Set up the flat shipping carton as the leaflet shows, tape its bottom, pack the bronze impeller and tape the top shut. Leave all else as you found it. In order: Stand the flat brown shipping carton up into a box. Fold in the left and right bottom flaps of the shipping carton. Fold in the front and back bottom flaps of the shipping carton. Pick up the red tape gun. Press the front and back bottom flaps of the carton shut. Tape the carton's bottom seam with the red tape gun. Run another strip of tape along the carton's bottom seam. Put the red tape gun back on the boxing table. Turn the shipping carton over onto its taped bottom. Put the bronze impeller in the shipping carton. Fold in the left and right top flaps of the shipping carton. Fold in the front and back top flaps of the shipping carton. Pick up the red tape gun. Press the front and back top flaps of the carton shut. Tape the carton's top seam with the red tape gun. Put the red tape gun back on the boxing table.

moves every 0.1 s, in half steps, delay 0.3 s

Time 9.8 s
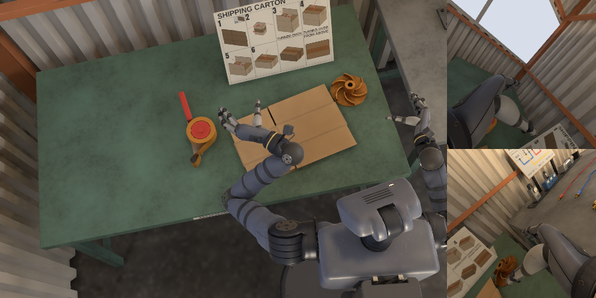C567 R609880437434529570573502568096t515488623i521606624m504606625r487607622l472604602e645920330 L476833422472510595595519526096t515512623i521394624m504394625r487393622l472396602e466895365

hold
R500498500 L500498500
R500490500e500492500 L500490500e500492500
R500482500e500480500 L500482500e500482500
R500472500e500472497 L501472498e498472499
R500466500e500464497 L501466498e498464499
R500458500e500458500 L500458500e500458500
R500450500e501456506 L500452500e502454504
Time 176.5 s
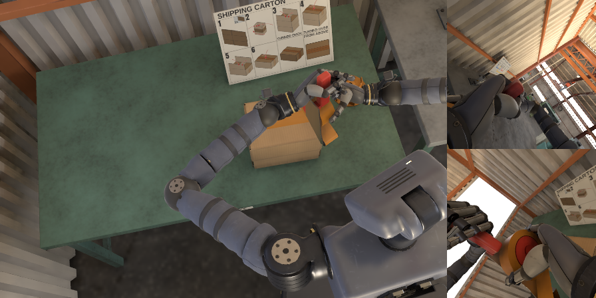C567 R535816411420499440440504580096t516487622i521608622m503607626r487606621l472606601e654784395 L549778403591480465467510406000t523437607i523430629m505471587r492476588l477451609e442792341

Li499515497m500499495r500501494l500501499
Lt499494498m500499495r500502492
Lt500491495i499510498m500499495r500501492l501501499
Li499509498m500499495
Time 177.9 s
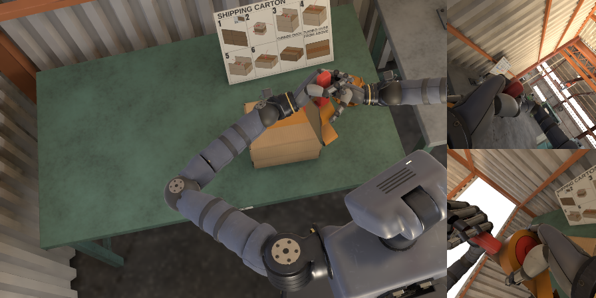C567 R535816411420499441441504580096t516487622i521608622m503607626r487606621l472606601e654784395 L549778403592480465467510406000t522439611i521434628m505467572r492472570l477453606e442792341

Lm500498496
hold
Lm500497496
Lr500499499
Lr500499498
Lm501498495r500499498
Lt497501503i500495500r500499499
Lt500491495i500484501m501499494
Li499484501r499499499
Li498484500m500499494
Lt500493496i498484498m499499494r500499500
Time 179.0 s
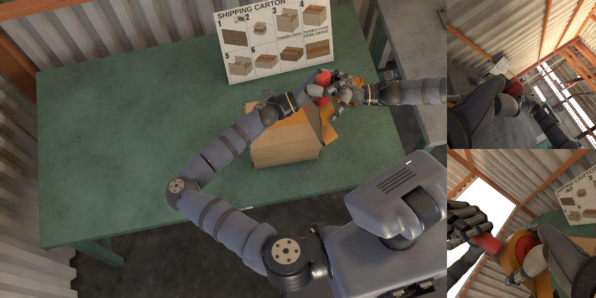C567 R535816411420499441441504580096t516487622i521608622m503607626r487606622l472606601e654784395 L549778403592480465467510406000t522439612i521433628m506464569r491470567l476453606e442792341

R500498500 Li500484497
Li503485496m498499493l502502499
Lt499494497i506487496
Li502505502m500497497l501501499
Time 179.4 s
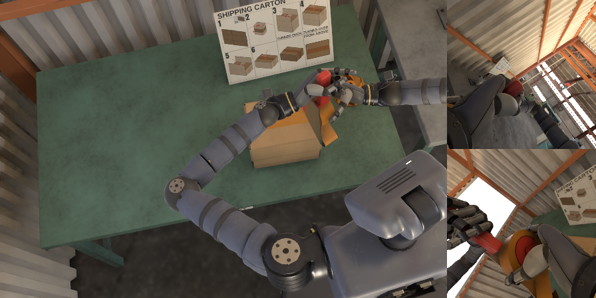C567 R535817411420499441441504580096t517487622i521608622m503607626r487606622l472606601e654784395 L549778403592480465467511406000t522436610i520410628m506464568r490469567l476453606e442792341

Lt501494496i500507502m501497497l500502499
Lt502493496i498510503m502497498
Li497512502m502497496l500501500
Li498508501m502498495
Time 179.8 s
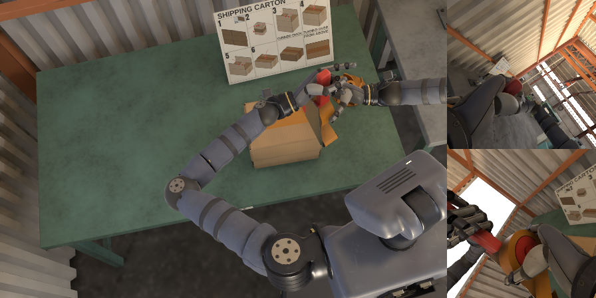C567 R534817410420499441441504580096t518487622i521608622m504607626r487606622l472606601e654784395 L549778403592481465467512406000t521436610i524395624m505463567r491468567l477453606e442792341

Rt492519502i499477505r504489502 Lt504489491i498509501m500499494
Lt505484485i500504501m499499493
Li501503501m497499493l500502499
Lt502488491i503502501m496499493
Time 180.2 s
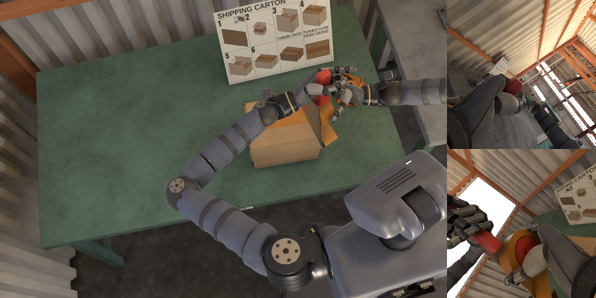C567 R534816410420499441441504580096t518487622i521608622m504607626r487605622l472606601e654784395 L549778403592481465467512407000t522437611i521408628m507462568r491468567l477453606e442792341

Lt500492495i504500500m496499492l500503499
Li504498500r500500499
Lt500492496i502499500m500499493
hold
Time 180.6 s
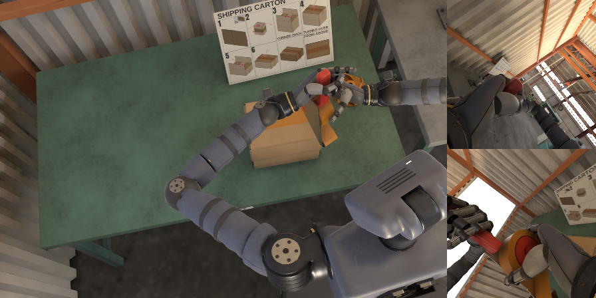C567 R534816411419499441441505580096t518487622i521608622m504607626r487605622l472606601e654784395 L549778403592481465467512406000t526431604i522406628m505463567r491468567l477454606e442792341

hold
Li495506501m503497498
Rt491519502i499477505r505489502 Li492507501m503496498
Lt501490493i492507501m503496498
Li495502500
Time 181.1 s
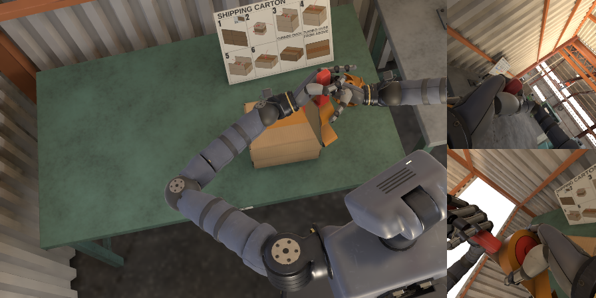C567 R534817410419499441441505580096t518487622i521608622m504607626r487605622l472606601e654784395 L549778403592481465467512407000t525433607i525401626m504463567r491468567l477455605e442792341

Lt504491493i500493498m500498495r500498495l499501498
Lt504484484i504493499m498499494r500499494l501505496
Li504497499m497500492l501505497
Lt501488488i502503501m497500492
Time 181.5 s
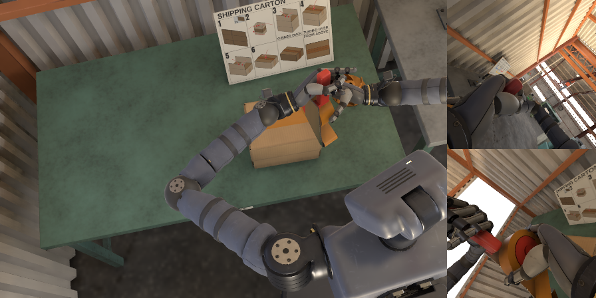C567 R534817410419499441441505580096t518487622i521608622m504607626r487606622l472606601e654784395 L549778403592481465467512407000t525433607i517404627m507461568r491468567l477455605e442792341

Lt500492493m496500492l501502499
Li500502501l502501499
Lt500493496i500501500m498499492r500500496
hold
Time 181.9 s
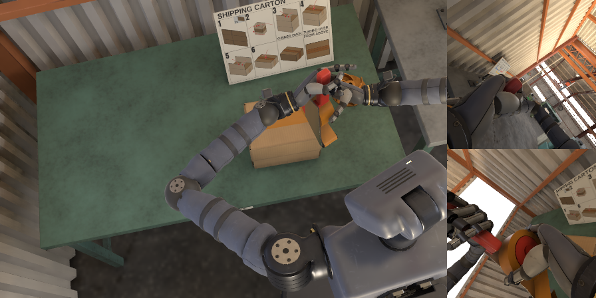C567 R534816410419499441441505580096t518487622i521608622m504607626r488606622l472606601e654784395 L549778403592481465467513407000t529427599i520398625m505462567r491467564l477458603e442792341

hold
Li500502501m503497497
Li501498499
Li502496499m503497497
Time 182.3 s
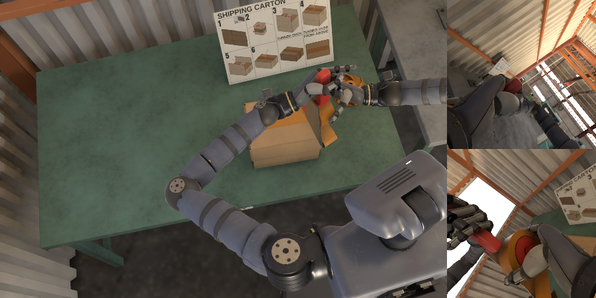C567 R534817410419499441441505581096t518487622i521608622m504607626r489606622l472606601e654784395 L549778403592481465467512407000t528429601i520398625m503462567r491467564l478458602e442792341

Rt490519502i500478505m502480501r502489502 Lt500491493m503498496
R501500498500500500500 Lm502499494
Lm500499492
hold
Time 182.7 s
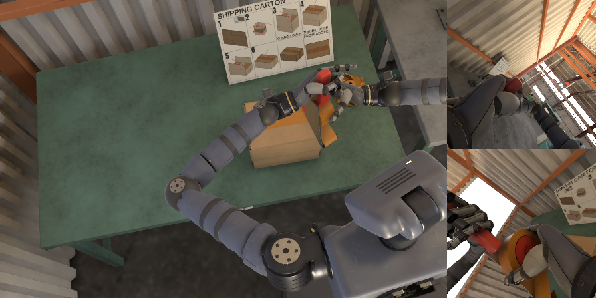C567 R534816410419499441441505580096t518487622i521607622m504607626r489606622l472606601e654784395 L549778403592481465467513407000t529428601i521396625m506461568r491467564l478458602e442792341

hold
Rt493518502i500481504m502483501r501491502 Li501501500m498498496
R502498501503498503500t497507502i500492503m501493501r501496501 Li501499500m497498496
R503496503506498502500t500499500i500501500m500501500r500501500 Li502497499m497498495
Rt500498500i500502499m500502499r500502499l500502499 Li502496498m497499494
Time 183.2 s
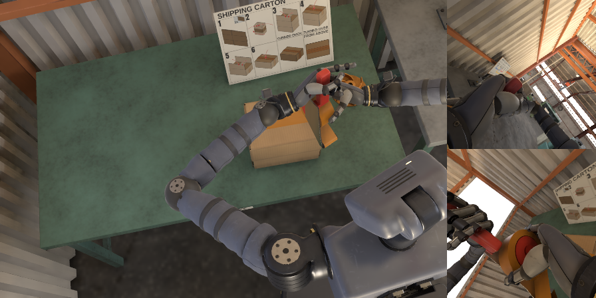C567 R534817410419498441441506581096t518487622i521607622m504607626r489606622l472606601e654784395 L549778403592481465467512407000t529428601i521393624m507462567r491467564l478458602e442792341

Rt500499500i500503498m500503498r500503498l500504498 Lm498499493
Rt501499500i500505497m500504498r500505498l500505497 Lm499500492
Rt499494496i500512493m500509494r500509495l500507494
R500502500t497491494i500509495m501506496l500505496
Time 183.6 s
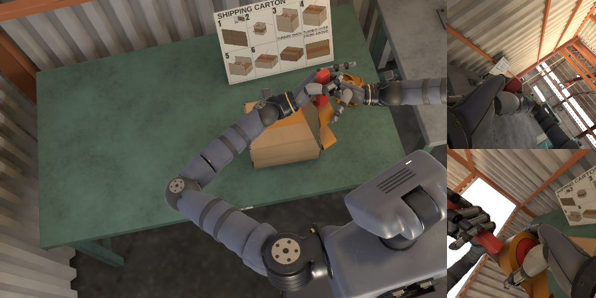C567 R535816410419499441441503581096t518482621i522608622m503608625r488607621l472607600e654784395 L549779403592480465467511406000t529427601i523390623m504461567r491467564l478458602e442792341

Rt495492493i499504497r499504497l500502498
Rt497499498i499498501r499501499
Rt501503501i500496503
Rt501504503
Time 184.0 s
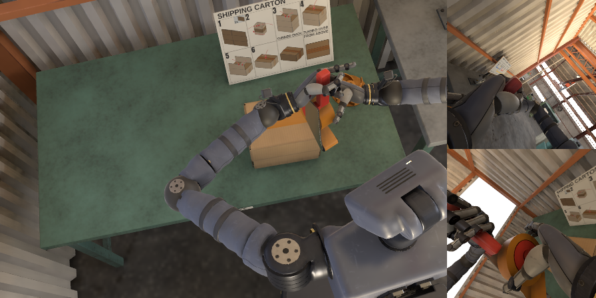C567 R535816411420499441441503580096t517475617i522619616m504616620r488616616l472613596e654783395 L549778403591479465466510406000t529427601i523391623m504462567r491468564l477458602e442792341

Rt502503502
hold
Rt499501500
hold
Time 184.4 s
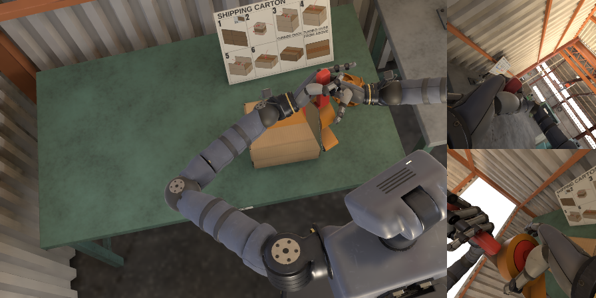C567 R535816411420499441441503580096t516477617i521616618m504616620r488616616l472613595e654783395 L549778403591479465467510406000t529427601i523391623m504462567r491468564l477458602e442792341

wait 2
R507500504
R517500511
R532500524
R546500535
R554500539
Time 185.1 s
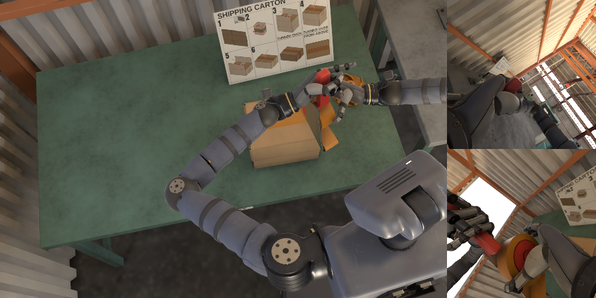C567 R535816411420499441441503580096t515478617i521615619m504616620r487616616l472613595e654783395 L549778403591479465467510406000t529427601i523391623m504462567r491468564l477458602e442792341

R550500536
R537500528
R523498516
R511500506
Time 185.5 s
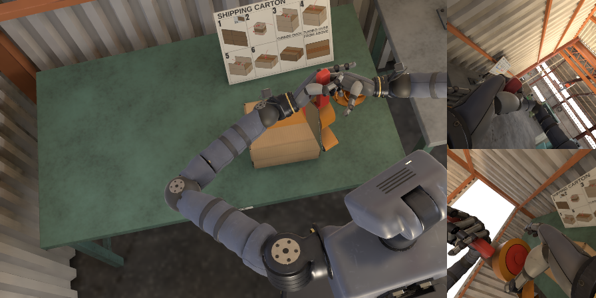C567 R544816418420499441441503580096t515478617i521615619m504616620r487616616l472613595e658780394 L549778403591479465467510406000t529427601i523391623m504462567r491468564l477458602e442792341

hold
hold
Lt502492491i498506502m502497496r500497497l501500498
Lt502487486i499500500m503497496r500498496l501505496
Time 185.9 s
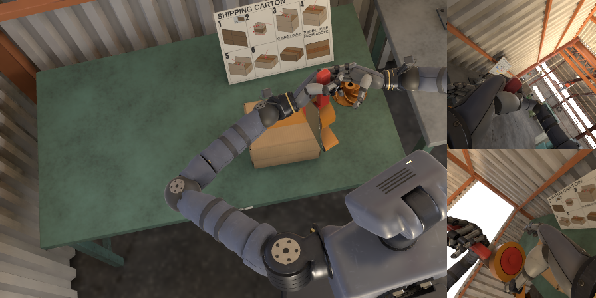C567 R550816422420499441441503580096t515478617i521615619m504616620r487616616l472613595e659778393 L549778403591479465467510406000t529427601i523391623m504462567r491468564l477458602e442792341

Lm503498496r499498496
Lt500490490i501498499m503498494r499499494
Lt500493494i502502501m501499493l502501499
Li502504502m499500492r498499493
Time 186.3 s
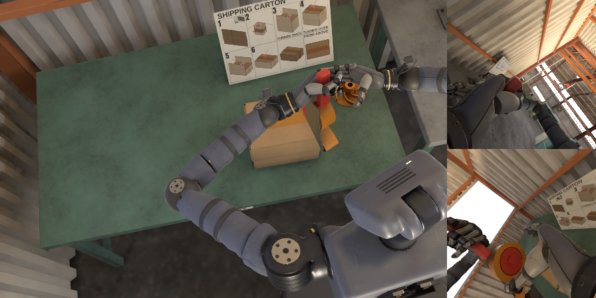C567 R550817422420499441441503580096t515478617i521615619m504616620r487616616l472613595e659779393 L549778403591479465467510406000t531425597i521392623m506461567r491467564l477460600e442792341

Lt499494495i502503501m497500492
hold
hold
Lm499498496r501497497l503503496
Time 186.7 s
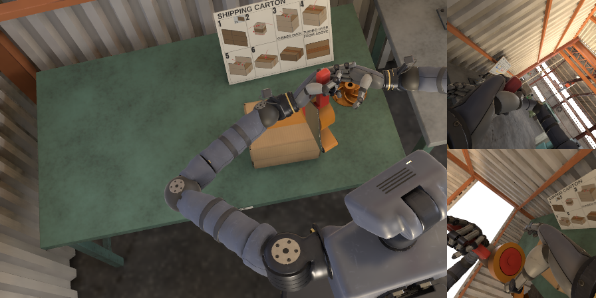C567 R550817422420499441441503580096t515478617i521615619m504616620r487616616l472613595e659779393 L549778403591479465467510406000t532424596i522390623m507461567r490467563l478462599e442792341

Li500501500m499498495l503504495
Lr502497497l503503496
Li499501500m499499493l501501499
Lm500500492r500498495
Lt500493493r499499495l500500501
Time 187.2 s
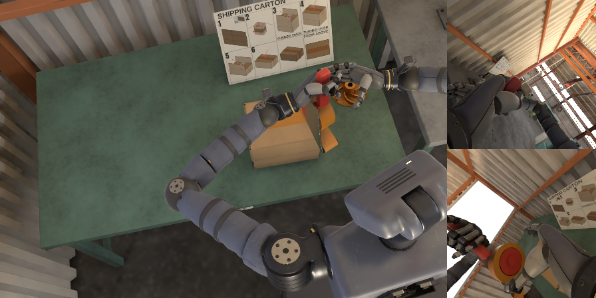C567 R550817422420499441441503580096t515478617i521615619m504616620r487616616l472613595e659779393 L549778403591479465467510406000t531424596i523392623m505461567r491467564l480464596e442792341

Lt500492492r497499494
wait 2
Rt505503502i500502499
Rt532522505i501509495m500506499r500503499
Rt557555495i503519487m500516496r498511496l497502499
Rt556585475i504522483m500530488r497516492l493505496
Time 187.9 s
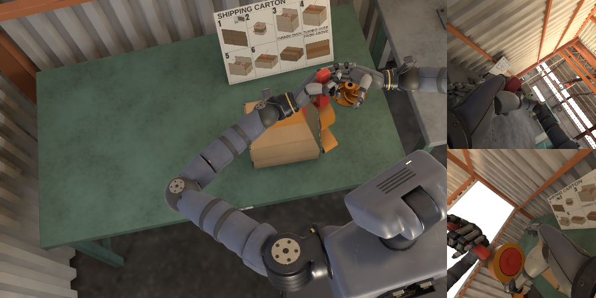C567 R550817422420499441441503580096t515478617i521615619m504616620r487616616l472613595e659779393 L549778403591479465467510406000t532423595i521392623m506461567r490467563l479464596e442792341

Rt521597457i504515488m500529485r496520488l491507493
Rt485578459i503509492m500518488r497516488l492505494
Rt475543477i501506494m500507493r498511490l495503496
Rt482515494m500503497r499506494l497503496
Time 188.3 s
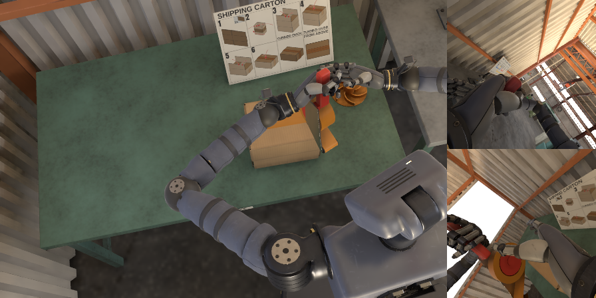C567 R550817422420499441441503580080t580543607i525636604m504640613r485629610l467617593e659779393 L549778403591479465467510406000t532423595i521392623m506461567r490467563l479464596e442792341

Rt491504500m500502498
R500502497501500498500l499501498 L494498501502498501500
R497506495505502497500 L485498503502494501500
R495512491510504490500 L465498508500484500500
